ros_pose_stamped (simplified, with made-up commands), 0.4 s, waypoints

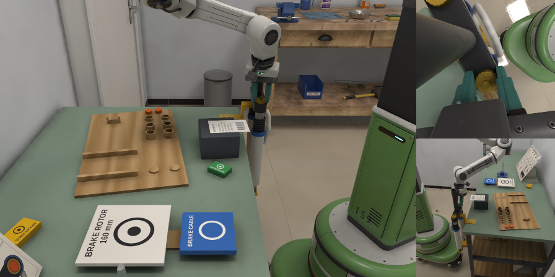R 239 -308 107, -16 -18 -97, -75 66 0, 30. Base. Camera 840 590 558, -36 -79 -49, -91 42 0
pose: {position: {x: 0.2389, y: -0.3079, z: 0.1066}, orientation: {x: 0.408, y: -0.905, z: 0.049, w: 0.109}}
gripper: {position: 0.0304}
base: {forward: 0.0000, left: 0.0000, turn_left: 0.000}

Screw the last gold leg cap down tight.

pose: {position: {x: 0.2380, y: -0.3063, z: 0.1053}, orientation: {x: 0.088, y: -0.988, z: 0.012, w: 0.123}}
gripper: {position: 0.0204}
